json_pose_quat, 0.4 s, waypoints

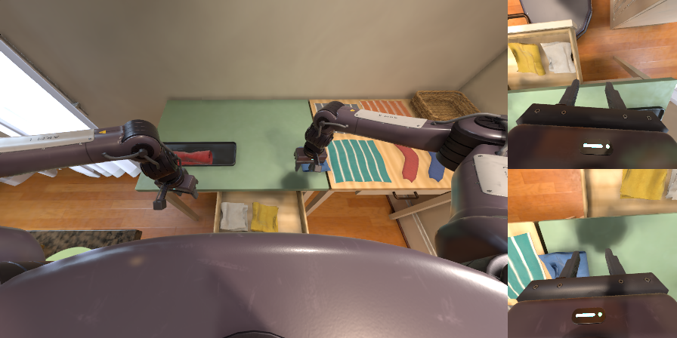R 487 -215 870, -1 0 -100, -4 100 0, 48. L 344 238 932, 0 0 -100, 17 99 0, 50. Base. Head 0 60. Camera 122 1 1505, 49 0 -87, 0 -100 0
{"right": {"position": [0.487, -0.215, 0.870], "rotation": [0.004, 0.020, -1.000, 0.000], "gripper": 0.048}, "left": {"position": [0.344, 0.238, 0.932], "rotation": [0.001, -0.086, -0.996, 0.000], "gripper": 0.050}, "base": [0.000, 0.000, 0.000], "head": [0.001, 1.051]}

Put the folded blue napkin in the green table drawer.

{"right": {"position": [0.580, -0.245, 0.838], "rotation": [0.003, 0.024, -1.000, 0.008]}, "head": [0.001, 1.049]}
